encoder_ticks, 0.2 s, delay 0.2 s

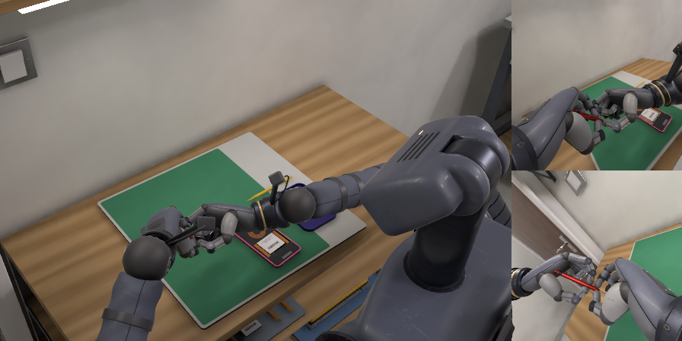R joints 46 45 -65 124 -162 26 -55, 481 29 929, 0 98 -21, 100 0 0, 1, tips 17 34 105, 19 55 108, 7 45 62, -10 43 56, -21 38 54. L joints 53 41 -46 122 65 -63 44, 482 25 941, -7 -51 -86, -86 47 -21, 0, tips 18 -34 107, 19 -54 108, 7 -45 63, -10 -42 56, -22 -41 51. Torso joints 583. Base. Camera -82 562 1796, 46 -59 -66, -78 -63 2
2570,2562,1311,3459,206,2340,1425,1,17,34,105,19,55,108,7,45,62,-10,43,56,-21,38,54,2650,2510,1527,3435,2783,1330,2554,0,18,-34,107,19,-54,108,7,-45,63,-10,-42,56,-22,-41,51,583,0,0,2048

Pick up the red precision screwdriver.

2569,2561,1311,3459,205,2343,1425,11,17,29,106,18,65,107,7,44,68,-10,41,60,-21,39,58,2650,2509,1526,3434,2782,1331,2555,0,18,-39,103,20,-48,104,7,-45,63,-10,-43,55,-21,-41,51,583,0,0,2048
